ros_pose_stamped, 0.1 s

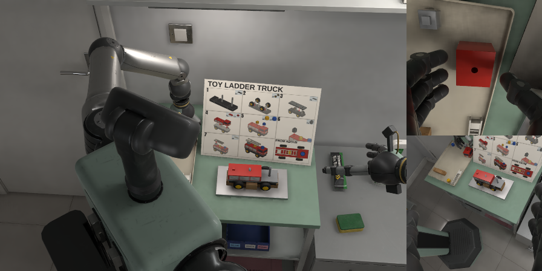R 549 -107 511, -9 78 -61, 97 -8 -24, 126, tips 0 -75 145, 23 74 147, 0 74 147, -23 74 147. L 442 543 84, 0 0 -100, 81 -59 1, 60, tips 0 39 145, 23 -37 147, 0 -38 146, -23 -38 147. Base. Camera -109 -486 1443, 34 54 -77, 83 -56 -3
right_pose: {position: {x: 0.5491, y: -0.1071, z: 0.5114}, orientation: {x: -0.695, y: -0.570, z: -0.239, w: 0.368}}
right_gripper: {position: 0.1261}
right_thumb: {thumb_x: 0.0000, thumb_y: -0.0753, thumb_z: 0.1451}
right_index: {index_x: 0.0230, index_y: 0.0736, index_z: 0.1467}
right_middle: {middle_x: 0.0000, middle_y: 0.0736, middle_z: 0.1467}
right_ring: {ring_x: -0.0230, ring_y: 0.0736, ring_z: 0.1467}
left_pose: {position: {x: 0.4425, y: 0.5431, z: 0.0836}, orientation: {x: 0.891, y: 0.455, z: 0.001, w: 0.003}}
left_gripper: {position: 0.0596}
left_thumb: {thumb_x: 0.0000, thumb_y: 0.0393, thumb_z: 0.1449}
left_index: {index_x: 0.0230, index_y: -0.0375, index_z: 0.1466}
left_middle: {middle_x: 0.0000, middle_y: -0.0380, middle_z: 0.1465}
left_ring: {ring_x: -0.0230, ring_y: -0.0380, ring_z: 0.1469}
base: {forward: 0.0000, left: 0.0000, turn_left: 0.000}

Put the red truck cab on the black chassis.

right_pose: {position: {x: 0.5491, y: -0.1070, z: 0.5114}, orientation: {x: -0.694, y: -0.570, z: -0.240, w: 0.368}}
left_pose: {position: {x: 0.4422, y: 0.5425, z: 0.0815}, orientation: {x: 0.891, y: 0.455, z: 0.000, w: 0.003}}
left_gripper: {position: 0.0591}
left_thumb: {thumb_x: 0.0000, thumb_y: 0.0397, thumb_z: 0.1449}
left_index: {index_x: 0.0230, index_y: -0.0372, index_z: 0.1465}
left_middle: {middle_x: 0.0000, middle_y: -0.0372, middle_z: 0.1465}
left_ring: {ring_x: -0.0230, ring_y: -0.0371, ring_z: 0.1468}
base: {forward: 0.0000, left: 0.0001, turn_left: 0.000}
